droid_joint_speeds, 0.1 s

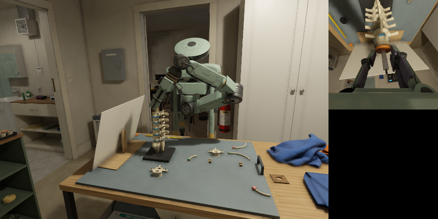R joints -58 109 54 104 49 86 -150, 636 -117 1149, 10 -53 -84, 99 0 13, 37. Torso joints 618. Base. Camera 1518 190 1355, -93 -28 -24, -28 96 -4

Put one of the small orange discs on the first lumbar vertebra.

[-0.01, -0.01, 0.00, 0.02, 0.01, -0.02, 0.00, 0.77, 0.000, 0.000, 0.000, 0.00]
